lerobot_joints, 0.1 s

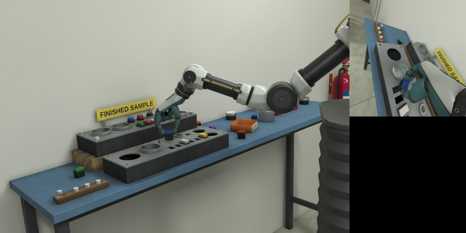R joints 44 -4 66 2 -73 -8, 660 -182 130, 0 0 -100, 99 17 0, 27, tips 15 26 124, 24 67 126, 6 68 125, -10 43 56, -22 42 51. Torso joints 442. Base. Camera 229 1164 535, 28 -93 -24, -96 -27 -6
{"j1.pos": 43.8, "j2.pos": -3.8, "j3.pos": 66.1, "j4.pos": 2.1, "j5.pos": -73.4, "j6.pos": -8.1, "grip.pos": 28, "thumb_x.pos": 14.8, "thumb_y.pos": 25.5, "thumb_z.pos": 124.3, "index_x.pos": 23.8, "index_y.pos": 66.9, "index_z.pos": 125.6, "middle_x.pos": 5.8, "middle_y.pos": 67.7, "middle_z.pos": 125.2, "ring_x.pos": -10.1, "ring_y.pos": 42.8, "ring_z.pos": 56.2, "little_x.pos": -21.9, "little_y.pos": 41.5, "little_z.pos": 51.2, "t1.pos": 441.9, "forward.pos": 0.0, "left.pos": 0.0, "turn_left.pos": 0.0}

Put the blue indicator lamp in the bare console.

{"j1.pos": 44.0, "j2.pos": -3.9, "j3.pos": 65.9, "j4.pos": 2.0, "j5.pos": -73.3, "j6.pos": -8.1, "grip.pos": 13, "thumb_x.pos": 16.9, "thumb_y.pos": 47.3, "thumb_z.pos": 118.2, "index_x.pos": 22.3, "index_y.pos": 54.9, "index_z.pos": 122.3, "middle_x.pos": 5.4, "middle_y.pos": 57.7, "middle_z.pos": 121.4, "ring_x.pos": -10.2, "ring_y.pos": 43.0, "ring_z.pos": 55.8, "little_x.pos": -21.2, "little_y.pos": 41.7, "little_z.pos": 51.7, "t1.pos": 441.9, "forward.pos": -12.8, "left.pos": -16.3, "turn_left.pos": 0.6}
